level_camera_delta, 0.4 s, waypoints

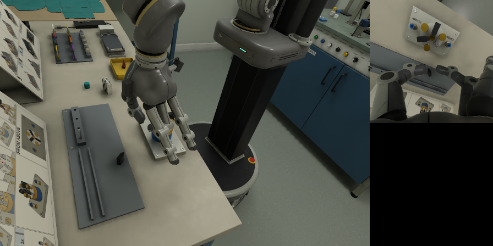R -31 411 433, 0 100 2, 74 1 -68, 19, tips 0 -22 158, 30 124 157, 0 20 160, -30 125 157. Base. Camera 1357, 11 66 74, 99 -16 0

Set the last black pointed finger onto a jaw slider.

R448554449498459499500t500499500i500500500m500500500r500500500 B500500500
